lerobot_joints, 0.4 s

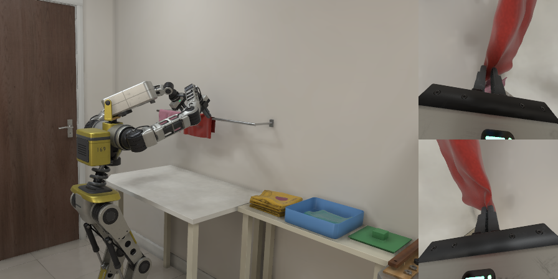R joints 113 19 -80 69 70 -85 -41, 623 -93 437, 70 1 -72, 72 1 70, 2. L joints 124 22 -98 72 84 -76 -39, 619 113 439, 70 1 -72, -72 -1 -70, 12. Torso joints 398. Base. Camera -897 -1727 649, 68 72 -16, 73 -68 4
{"right_j1.pos": 113.0, "right_j2.pos": 18.8, "right_j3.pos": -80.0, "right_j4.pos": 69.1, "right_j5.pos": 70.5, "right_j6.pos": -85.3, "right_j7.pos": -41.0, "right_grip.pos": 2, "left_j1.pos": 124.1, "left_j2.pos": 22.0, "left_j3.pos": -98.1, "left_j4.pos": 71.5, "left_j5.pos": 84.4, "left_j6.pos": -76.1, "left_j7.pos": -38.6, "left_grip.pos": 11, "t1.pos": 397.5, "forward.pos": 0.0, "left.pos": 0.0, "turn_left.pos": 0.0}

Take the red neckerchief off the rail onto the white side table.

{"right_j1.pos": 113.3, "right_j2.pos": 18.9, "right_j3.pos": -79.8, "right_j4.pos": 69.3, "right_j5.pos": 70.6, "right_j6.pos": -85.6, "right_j7.pos": -41.0, "right_grip.pos": 5, "left_j1.pos": 124.2, "left_j2.pos": 22.0, "left_j3.pos": -98.0, "left_j4.pos": 71.7, "left_j5.pos": 84.5, "left_j6.pos": -76.4, "left_j7.pos": -38.5, "left_grip.pos": 9, "t1.pos": 397.6, "forward.pos": -0.2, "left.pos": 0.0, "turn_left.pos": 0.0}
